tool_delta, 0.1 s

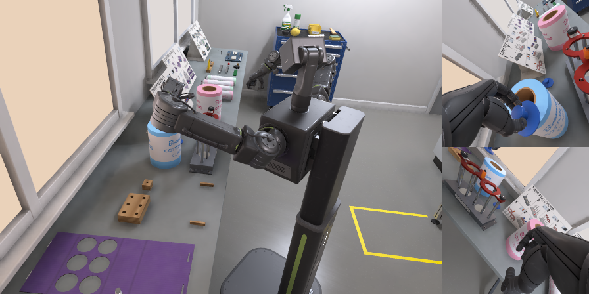R 223 689 1657, 0 100 0, -100 0 -6, 20, tips 14 16 91, 14 61 91, 5 36 62, -9 33 56, -18 33 50. L -189 663 1236, -1 100 -1, 46 0 -89, 19, tips 13 -25 104, 20 -56 105, 5 -57 105, -9 -36 47, -18 -35 43. Base. Camera 1735, 3 55 84, 100 -5 0

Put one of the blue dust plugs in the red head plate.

R500500500500500500501t500499500i500500500m500500499r500501499l500500500 L573469500500501511485t500490497i499504499m500505498r500500499l500500500 B500500500
